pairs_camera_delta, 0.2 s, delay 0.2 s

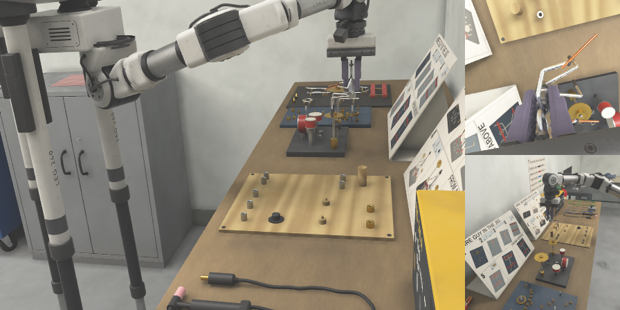R 289 -169 1291, 8 94 34, -96 -1 26, 15. Base. Camera 521, -8 -94 -34

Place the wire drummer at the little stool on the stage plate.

position x=-2 y=-36 z=+100 rotation rx=+0.1 ry=+0.0 rz=+0.0 grip=-15 | base forward=+0 left=+0 turn_left=+0.0
